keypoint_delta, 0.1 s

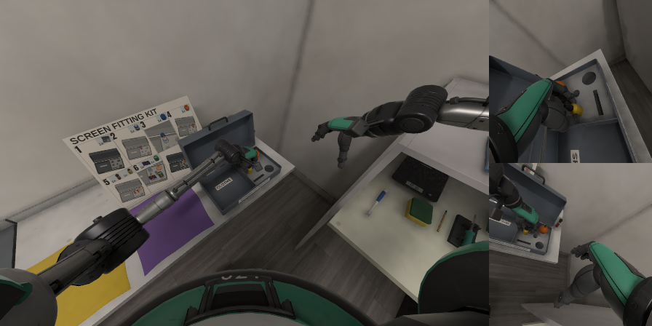R 250 350 342, 0 100 0, -35 0 94, 96, tips 15 -12 123, 21 106 124, 4 106 125, -13 107 122, -28 104 102. L 20 551 433, 0 100 4, -56 3 -83, 18, tips 16 -29 124, 24 -63 125, 7 -61 126, -10 -43 56, -22 -41 51. Base. Camera 603, 0 77 64, 100 0 0

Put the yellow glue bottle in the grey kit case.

R500500500 L500500500497501496502501504t500500500i500499500m500498500r500500500l500500500
